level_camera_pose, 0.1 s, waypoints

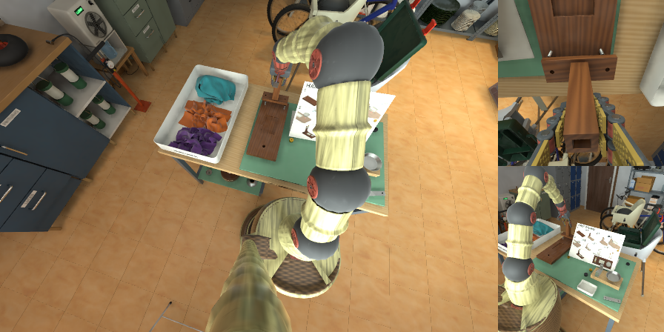R 161 675 743, 11 90 43, -97 -1 26, 35. Base. Camera 1678, 0 93 36, 100 0 0
R540669436511590543403499526035 B500500500

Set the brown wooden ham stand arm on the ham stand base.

R540669434511590543403499526000 B500501500
